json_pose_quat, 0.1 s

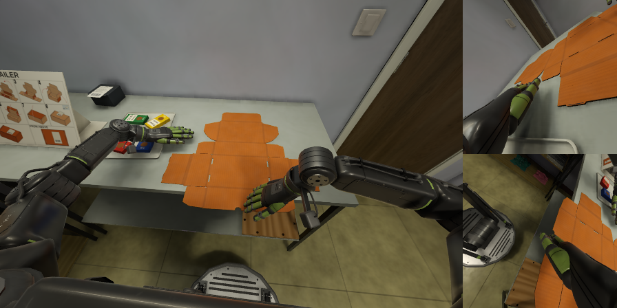R 310 -117 858, -5 -37 -93, 13 92 -38, 30, tips 56 104 74, 27 143 97, 4 153 102, -18 145 97, -40 124 84. L 589 316 798, 15 -27 -95, -50 81 -31, 28, tips 55 -104 75, 26 -141 100, 5 -153 102, -18 -145 98, -40 -124 84. Base. Head 6 49. Camera 101 9 1350, 66 7 -75, 10 -99 0
{"right": {"position": [0.310, -0.117, 0.858], "rotation": [0.014, -0.071, -0.979, 0.191], "gripper": 0.030, "thumb": [0.056, 0.104, 0.074], "index": [0.027, 0.143, 0.097], "middle": [0.004, 0.153, 0.102], "ring": [-0.018, 0.145, 0.097], "little": [-0.040, 0.124, 0.084]}, "left": {"position": [0.589, 0.316, 0.798], "rotation": [0.035, -0.268, 0.951, -0.152], "gripper": 0.028, "thumb": [0.055, -0.104, 0.075], "index": [0.026, -0.141, 0.100], "middle": [0.005, -0.153, 0.102], "ring": [-0.018, -0.145, 0.098], "little": [-0.040, -0.124, 0.084]}, "base": [0.000, 0.000, 0.000], "head": [0.101, 0.849]}

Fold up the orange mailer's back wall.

{"right": {"position": [0.309, -0.117, 0.842], "rotation": [0.015, -0.070, -0.979, 0.189], "thumb": [0.056, 0.104, 0.075]}, "left": {"position": [0.590, 0.312, 0.791], "rotation": [0.038, -0.268, 0.951, -0.150], "gripper": 0.029, "thumb": [0.056, -0.104, 0.075], "index": [0.027, -0.144, 0.096], "little": [-0.040, -0.124, 0.085]}}
